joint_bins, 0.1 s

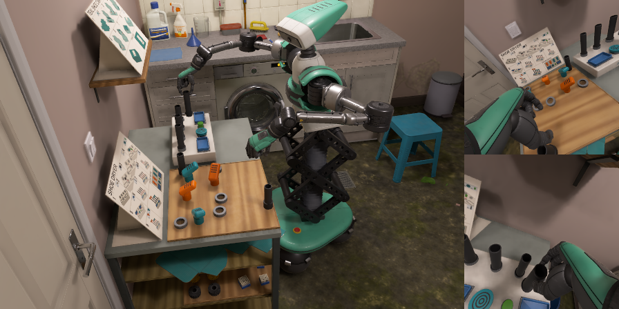R joints 99 46 -84 94 67 -67 65, 619 -146 251, 4 25 -97, 99 -16 0, 15, tips 15 26 124, 15 68 125, 6 44 67, -10 41 59, -21 41 54. L joints 94 124 -80 130 102 -57 10, 336 421 233, 1 -20 -98, -100 -3 0, 29, tips 15 -16 125, 15 -77 126, 7 -44 74, -10 -41 66, -21 -39 59. Torso joints 259. Base. Camera 503 1637 1118, -4 -81 -58, -99 9 -6

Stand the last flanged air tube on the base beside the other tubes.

125 127 129 115 130 133 119 1 128 128 128 128 128 128 128 128 128 128 128 128 128 128 128 128 128 128 128 128 128 128 78 128 128 128 128 128 128 128 128 128 128 128 128 128 128 128 128 128 128 128
